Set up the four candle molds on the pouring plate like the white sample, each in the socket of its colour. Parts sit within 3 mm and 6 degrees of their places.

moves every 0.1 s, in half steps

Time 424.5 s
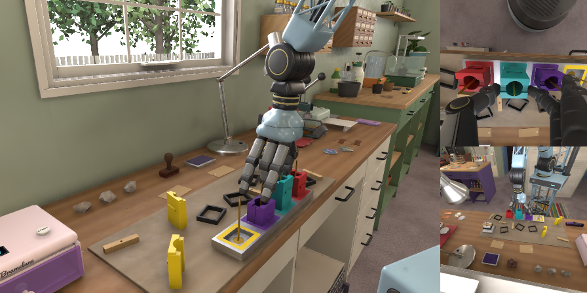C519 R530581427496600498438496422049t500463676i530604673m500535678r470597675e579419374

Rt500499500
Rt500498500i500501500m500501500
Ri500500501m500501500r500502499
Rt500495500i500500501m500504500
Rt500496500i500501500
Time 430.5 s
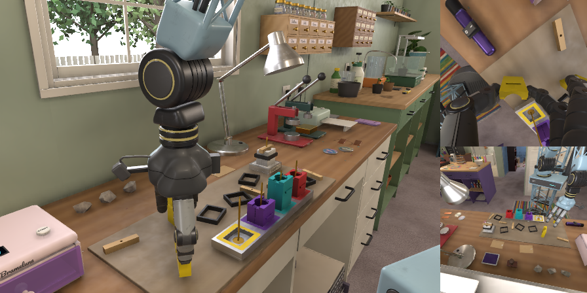C519 R480582368500600502472498596048t500463676i530606670m500534678r470607670e534417330

R541442525501418498500i500492505r500492504
R539436524501418498500r500492504
R539434524501418498500
R538434526498420499500
R536438525499422497500
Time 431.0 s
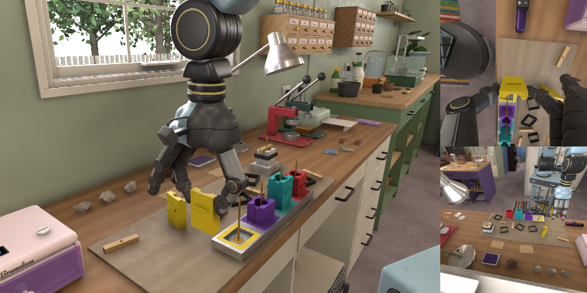C519 R489566375499600502416498554048t500463676i530600675m500534678r470598674e554408334

R536442525501422498500
R535448524501422498500
R537456523500422500500
R536468525498422499500
R536478525501422498500
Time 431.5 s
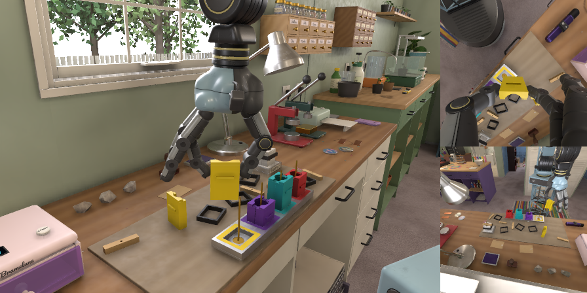C519 R498555381497600501401498489048t500463676i530600675m500534678r470598675e569404333

R536488525501422498500
R536500525501422498500
R536516525501420498500
R536534522501424498500
R527554517500442500500
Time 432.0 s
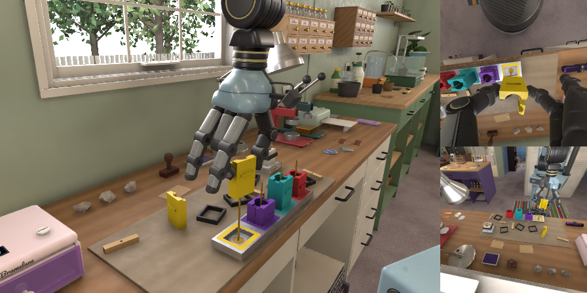C519 R507558387498600500429498430048t500463676i530600675m500534678r470598675e573404337

R520570510500464500500
R508580505500484500500e457532565
R503582499
R500572496
R502558497
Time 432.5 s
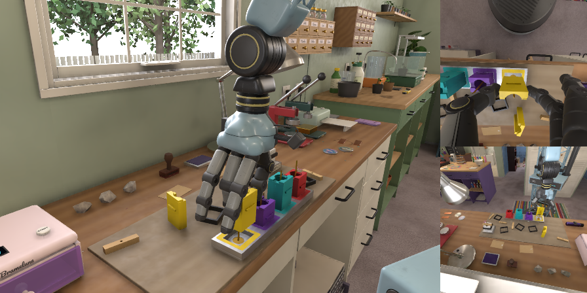C519 R508576388498600499437498422048t500463676i530600675m500534678r470598675e565410350

R501538498
R501522498
R501510498
hold
hold
hold
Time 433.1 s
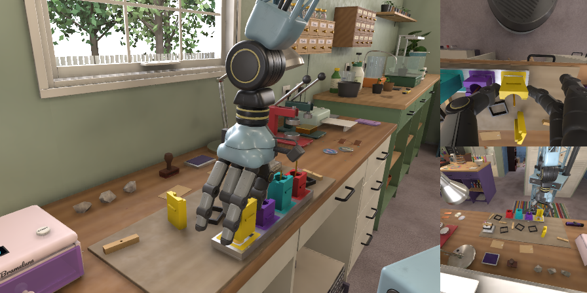C519 R508581388498600499437498422048t500463676i530600675m500534678r470598675e562413354

R501500498500498500500
hold
hold
R497504501498498499500
R493508503
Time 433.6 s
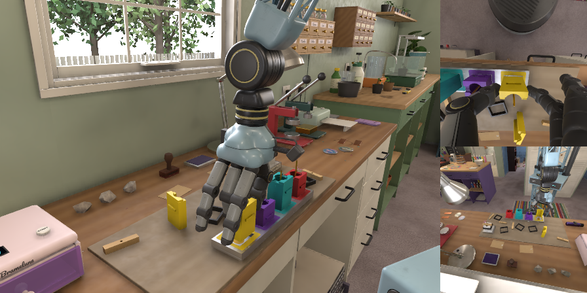C519 R508581388498600499438498422048t500463676i530600675m500534678r470598675e562413354

R493512503498498499500
R498514499
R502514497
R504514498
R502514497
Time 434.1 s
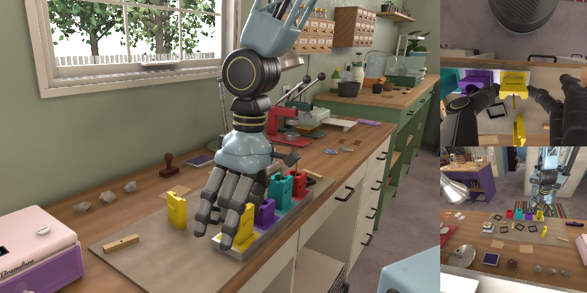C519 R507584389499600498439497421048t500463676i530600675m500534678r470598675e560415357

R503512495
hold
hold
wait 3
Rt500503499m500496499
Rt500500499m500499500
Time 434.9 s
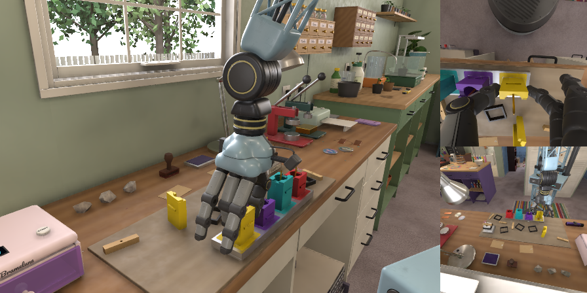C519 R507585389499600498439497421048t500463676i530600675m500534678r470598675e559415358

R501502498t500499500m500501500
Rt500499500
Rt500499500m500501500
Rt500499500m500501500
Rt500496500m500504500
hold
Ri500505497r500505498
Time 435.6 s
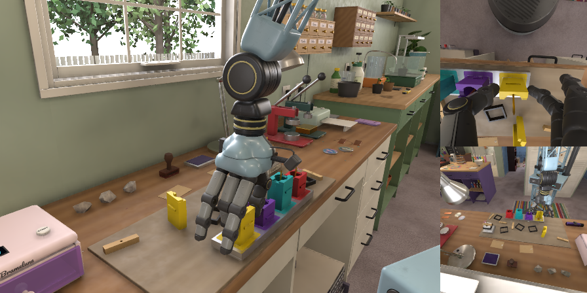C519 R507585389499600498439497421057t500459675i530600675m500539678r470598675e559416358

Ri500514491m500502500r500514492
Ri500519487r500516490
R501500498i500516489r500516489
R501488498i500512490r500513491
R501470498i500508494
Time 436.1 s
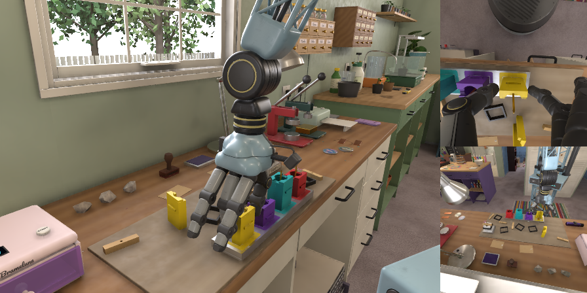C519 R507584389499600498439497421059t500458675i530620661m500540678r470619662e559415358

R496456502500494500500t500499500m500501500r500507495
R487450509500484500500r500504497
R467462519500464500500i500501499
R443480531501442498500m500501500r500501499
R425496540499426497500
